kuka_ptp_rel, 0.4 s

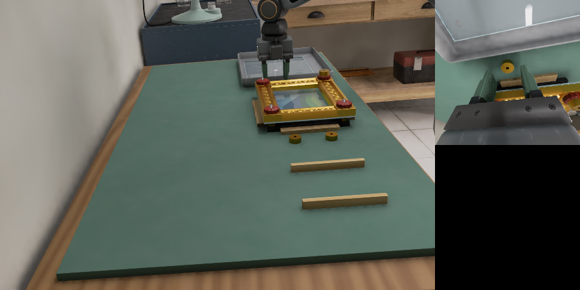R joints 11 42 74 0 64 -118, 606 -103 61, 0 0 -100, -95 -30 0, 48. Torso joints 431. Base. Camera 359 1165 448, 30 -86 -42, -95 -29 -8

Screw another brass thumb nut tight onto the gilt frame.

PTP_REL {A1 0.02, A2 0.43, A3 0.12, A4 0.00, A5 -0.53, A6 -0.02}
